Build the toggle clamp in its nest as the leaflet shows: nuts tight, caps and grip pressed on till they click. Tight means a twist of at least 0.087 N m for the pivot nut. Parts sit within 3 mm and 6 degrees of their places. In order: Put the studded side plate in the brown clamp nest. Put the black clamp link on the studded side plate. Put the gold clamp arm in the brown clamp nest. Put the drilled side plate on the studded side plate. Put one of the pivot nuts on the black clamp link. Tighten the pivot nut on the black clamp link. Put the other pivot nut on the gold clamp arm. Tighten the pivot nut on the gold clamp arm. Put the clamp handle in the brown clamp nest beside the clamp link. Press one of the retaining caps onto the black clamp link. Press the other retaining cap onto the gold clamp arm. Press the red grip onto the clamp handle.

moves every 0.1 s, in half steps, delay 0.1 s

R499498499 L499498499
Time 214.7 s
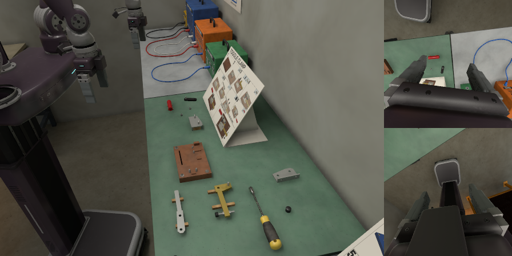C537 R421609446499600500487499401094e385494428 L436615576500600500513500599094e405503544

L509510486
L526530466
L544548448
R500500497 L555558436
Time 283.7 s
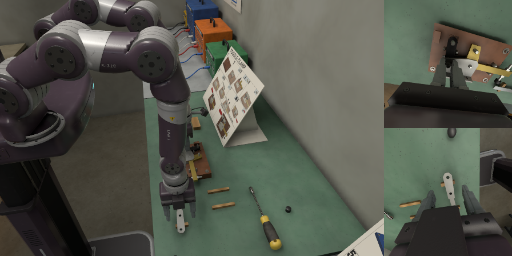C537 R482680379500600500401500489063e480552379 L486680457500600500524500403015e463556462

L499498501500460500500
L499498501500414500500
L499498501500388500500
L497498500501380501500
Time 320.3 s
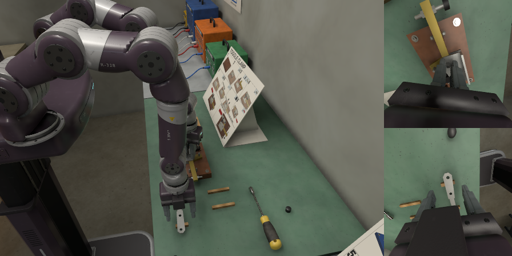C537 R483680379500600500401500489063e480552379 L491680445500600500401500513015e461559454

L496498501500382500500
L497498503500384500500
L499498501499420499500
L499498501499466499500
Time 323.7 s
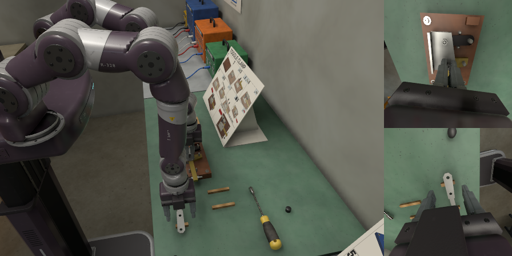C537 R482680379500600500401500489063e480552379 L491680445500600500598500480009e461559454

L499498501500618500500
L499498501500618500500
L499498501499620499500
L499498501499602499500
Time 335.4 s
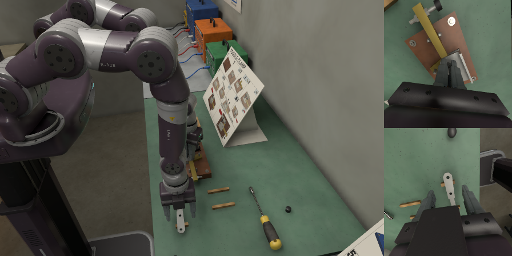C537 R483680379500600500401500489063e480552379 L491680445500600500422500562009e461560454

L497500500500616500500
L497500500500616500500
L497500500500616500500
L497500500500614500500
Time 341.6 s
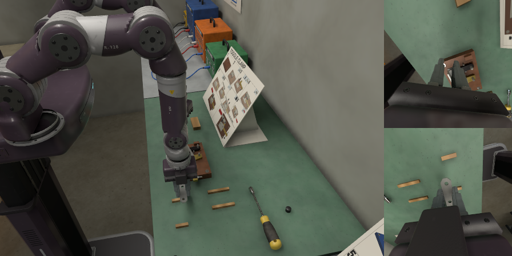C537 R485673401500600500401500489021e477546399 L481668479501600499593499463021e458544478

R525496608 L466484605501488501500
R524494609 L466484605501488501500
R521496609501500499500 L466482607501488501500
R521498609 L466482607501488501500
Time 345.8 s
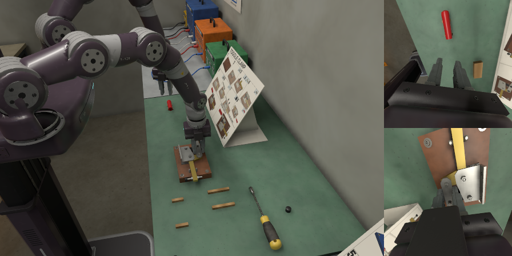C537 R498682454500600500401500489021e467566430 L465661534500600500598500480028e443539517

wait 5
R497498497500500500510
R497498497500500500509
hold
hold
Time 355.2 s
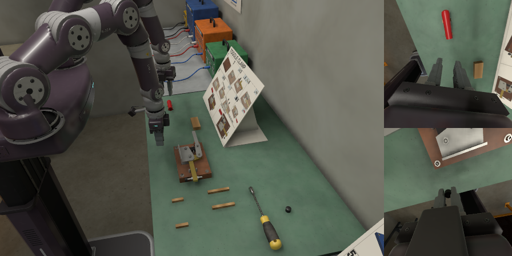C537 R461673464500600500503500400016e448549444 L465661534500600500598500480028e443539516

R489500548
R494500528
hold
hold
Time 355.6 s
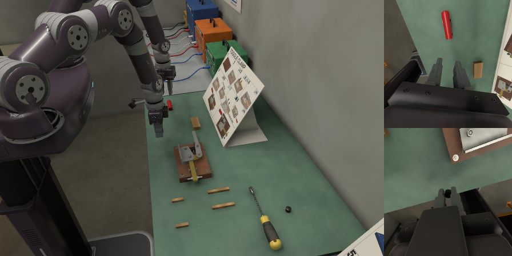C537 R460673471500600500503500400016e445551447 L465661534500600500598500480028e443539516

hold
hold
B501500500
B507496500
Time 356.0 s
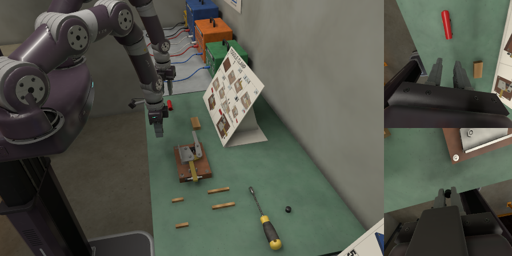C537 R460673471500600500503500400016e445551447 L465661534500600500598500480028e443539516

B519490500
B533483500
B544477500
R511502494 B550474500
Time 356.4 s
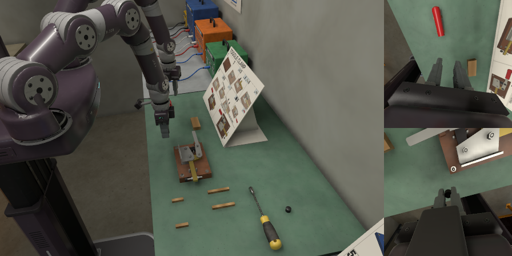C537 R472673467501600500503500400016e459551442 L477661530501600500598499480028e456539512

B552473500
B549475500
B541478500
B529484500
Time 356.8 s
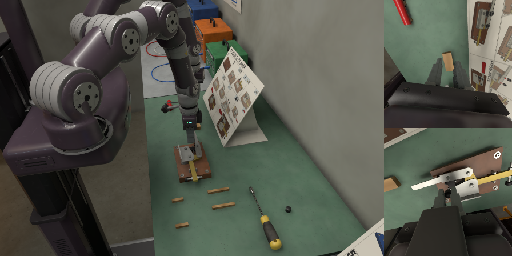C537 R497673459500600500503500400016e480551435 L503661522500600500598500480028e477539505

B516492500
hold
hold
hold
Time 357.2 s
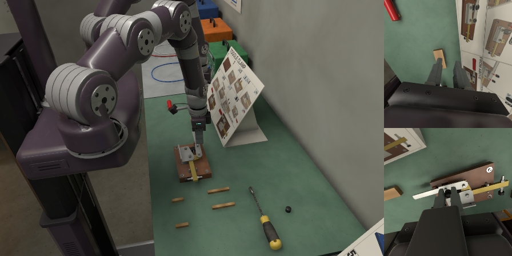C537 R498673458500600500503500400016e484550434 L503661522500600500598500480028e481539504

hold
hold
hold
hold
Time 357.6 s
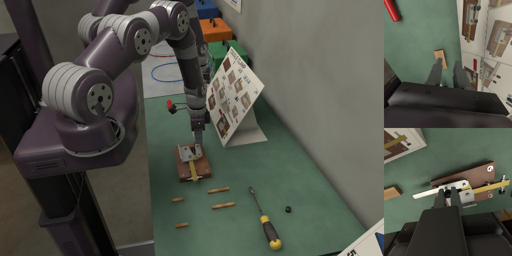C537 R499673458500600500503500400016e484551434 L505661521500600500598500480028e482539503

hold
hold
hold
R494504506500498500500
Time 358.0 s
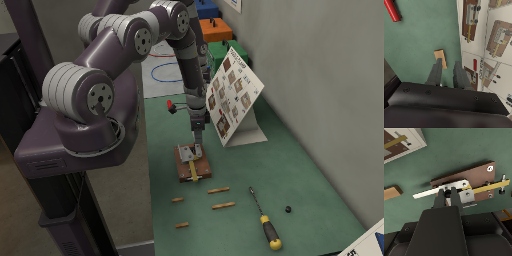C537 R499673458500600500504500400016e484551434 L504661521500600500598500480028e482539503

R489508511500496500500
R490514510
R494518503
hold
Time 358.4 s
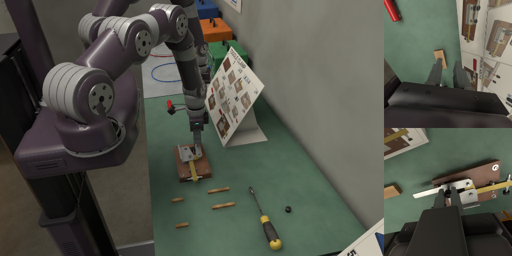C537 R497676460500600500505500400016e483554435 L504661521500600500598500480028e482539503

R497502497
hold
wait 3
R500498497
hold
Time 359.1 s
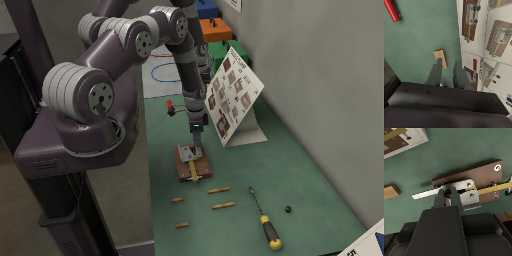C537 R497677460500600500505500400016e483555435 L504661521500600500598500480028e482539503

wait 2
R500498497
R503500494
R503502494500498500500
R500504494
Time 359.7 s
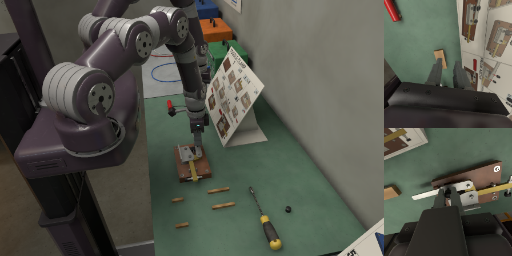C537 R498677460500600500506500400016e484555435 L504661521500600500598500480028e482539503

R499504496
R499506499
R499508499
R499510499
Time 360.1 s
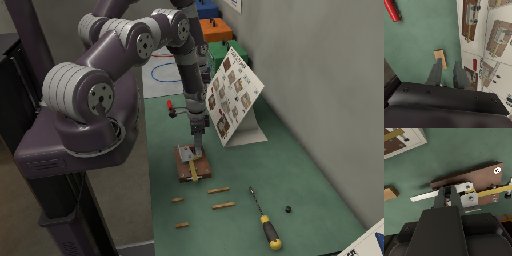C537 R498679459500600500506500400016e484556435 L504661521500600500598500480028e482539503

R499510499
R500512497
R500510497
R500512497
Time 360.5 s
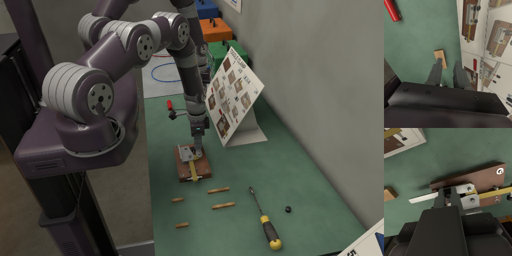C537 R498680459500600500506500400016e484558435 L504661521500600500598500480028e482539503

R500516497
R500518497
R501500499
hold
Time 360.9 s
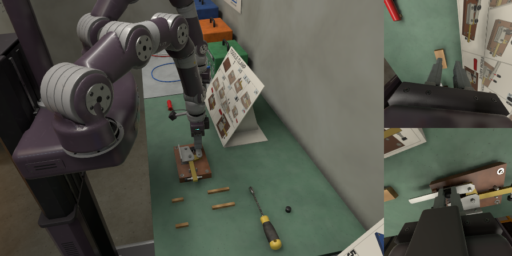C537 R498681460500600500506500400016e484559435 L504661521500600500598500480028e482540504

hold
hold
hold
hold
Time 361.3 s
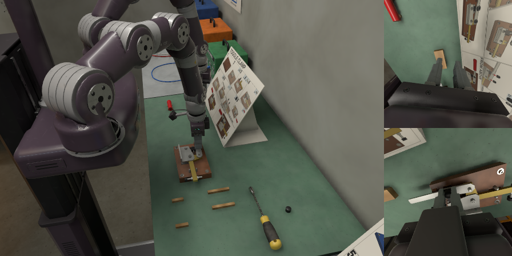C537 R498681460500600500506500400016e484558435 L504661521500600500598500480028e482539503

R500498497500500500510
hold
hold
R497498497
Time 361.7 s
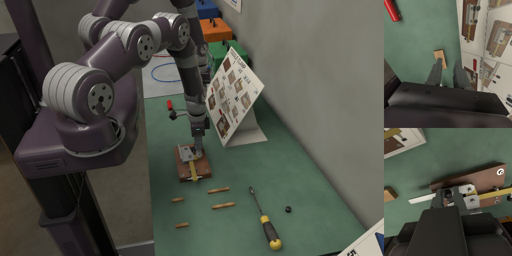C537 R498681459500600500506500400026e484558435 L504661521500600500598500480028e482539503

hold
R500482494
R509456489501500499504
R528454469
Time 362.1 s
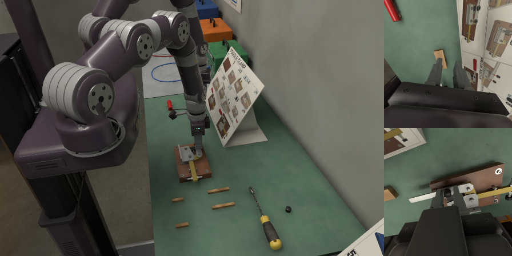C537 R499676459500600500506500400030e484554434 L504661521500600500598500480028e482539503

R552476442500500500504
R568494424
R575500420500500500503
R572500420
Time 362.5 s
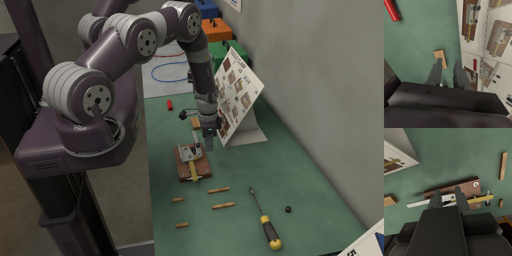C537 R512674445500600501506501400037e495550425 L504661521500600500598500480028e482539503

R572500420499500499503
R572498422
R574498421499500499504
R575498420
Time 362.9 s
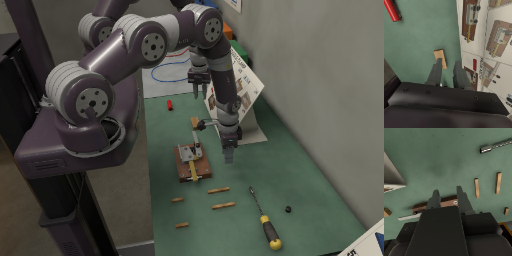C537 R529674428500600501506501400044e506551413 L504661521500600500598500480028e482539504

R572500420497502500503
R572500420
R574500421499500499504
R574498421
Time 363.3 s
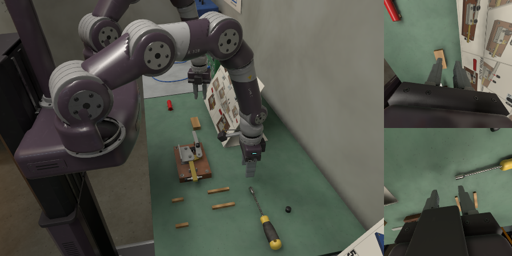C537 R545674412499600501506501400051e515553400 L504661521500600500598500480028e482539504

R572498420499502499503
R574498421
R571500421
R565504429
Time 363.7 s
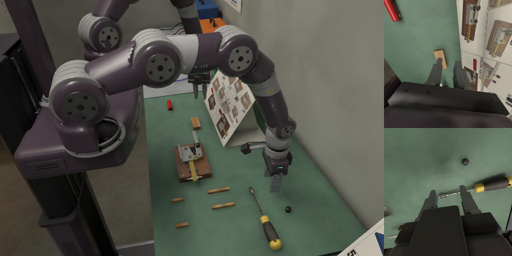C537 R558674398500600501505501400054e520558387 L504661521500600500598500480028e481539504

R554514441
R534526460
R516536479499500499503
R503532494
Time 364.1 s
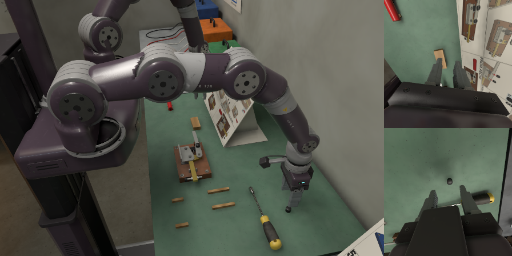C537 R567679389499600500505500400057e522568381 L504661521500600500598500480028e481539504

hold
hold
hold
hold
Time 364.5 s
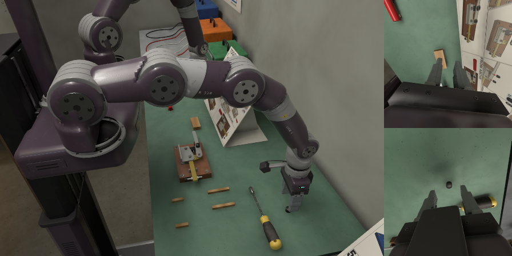C537 R567681389500600500505500400057e522570381 L504661521500600500598500480028e481539504

hold
R499514496500500500479
R499530493
R499534493
R500526497501500499500
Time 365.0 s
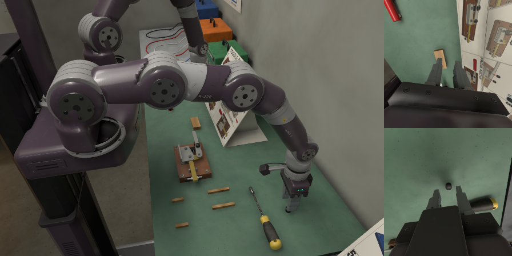C537 R567685389499600500505500400036e522575381 L504661521500600500598500480028e481539504

R499520499
R499512499
R499508499
R499506499
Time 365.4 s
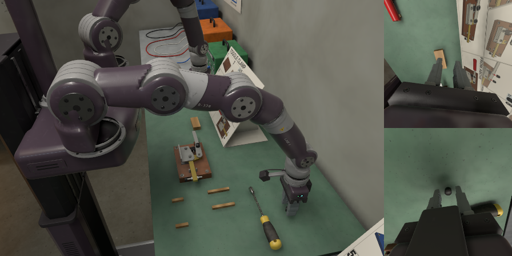C537 R567689388500600500505500400036e521579380 L504661521500600500598500480028e481539504

R499504499
R499502499
hold
hold
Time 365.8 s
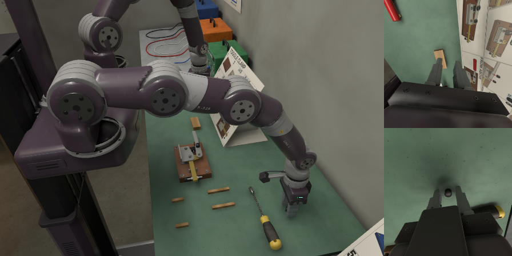C537 R567691388500600500505500400036e521581380 L504661521500600500598500480028e481539504

R497498497500500500464
hold
hold
R497498500
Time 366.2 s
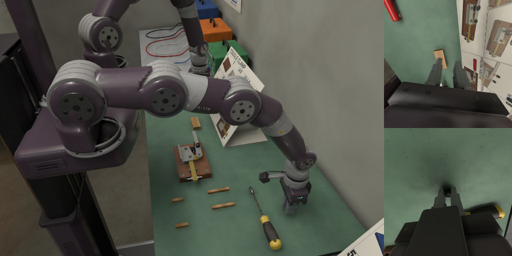C537 R567691388500600500505500400016e521581380 L504661521500600500598500480028e481539504

hold
hold
hold
R499466499
R494432500
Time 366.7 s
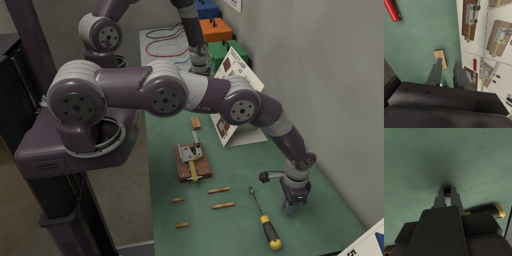C537 R567690388500600500505500400016e521578380 L504661521500600500598500480028e481539504

R480414514
R459418530
R436446549
R421478565
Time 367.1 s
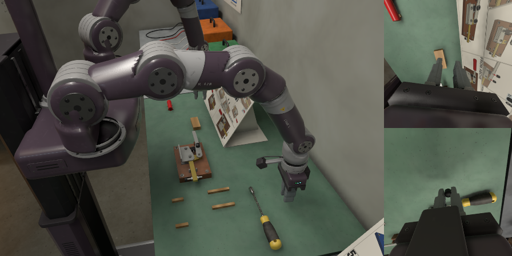C537 R560673394501600500505500400016e521558385 L504661521500600500598500480028e481539504

R414496572
R412498573
R412500573
R412500573
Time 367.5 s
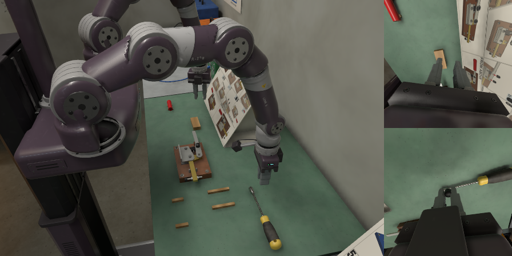C537 R544673408501600500505500400016e515551398 L504661521500600500598500480028e482539504

R411498572
R411498572
R412500573
R412500573
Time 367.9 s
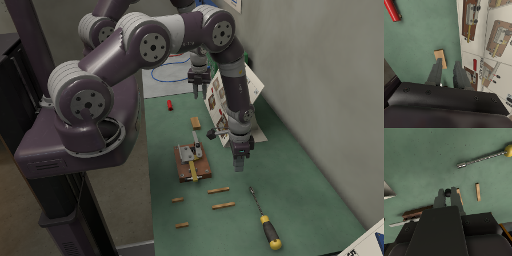C537 R527673423501600499505499400016e505549412 L504661521500600500598500480028e482539504

R411500572
R412500571
R422504563
R431508555
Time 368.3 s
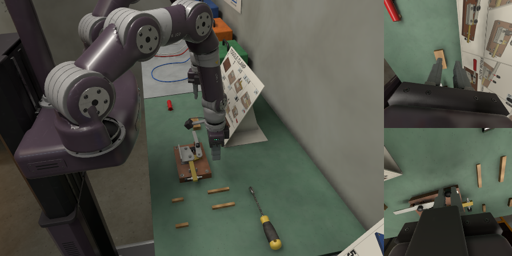C537 R509673438501600499505499400016e493549424 L504661521500600500598500480028e482539503

R445514544
R458514534
R475510517
hold
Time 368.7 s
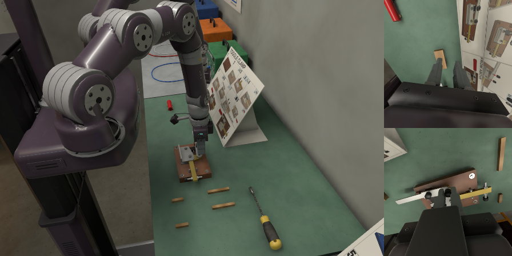C537 R499676447500600499505499400016e487551430 L504661521500600500598500480028e482539503

hold
R499498499
hold
R499502499
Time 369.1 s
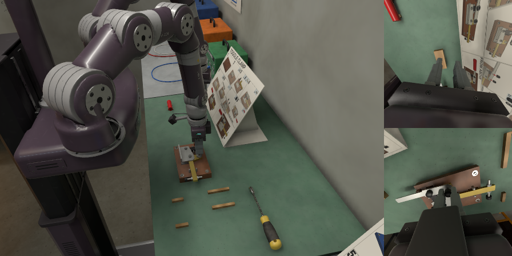C537 R499676447500600500505500400016e487551430 L504661521500600500598500480028e482539503

R497506497501500501500
R497508497
R499510499
R499510499
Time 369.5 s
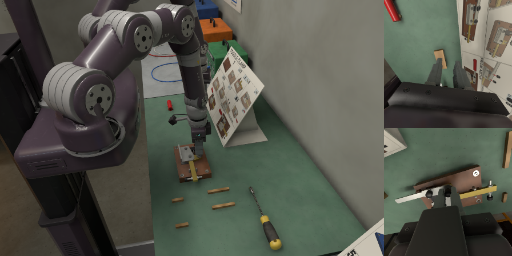C537 R499678447500600500505500400016e487553430 L504661521500600500598500480028e482539503

R499510499
R499510499
R500510497
R500512497
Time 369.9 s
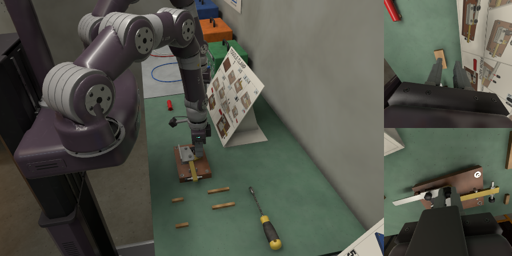C537 R499680447500600500505500400016e487555430 L504661521500600500598500480028e482539503

R499516499
R499520499
R501500499
hold
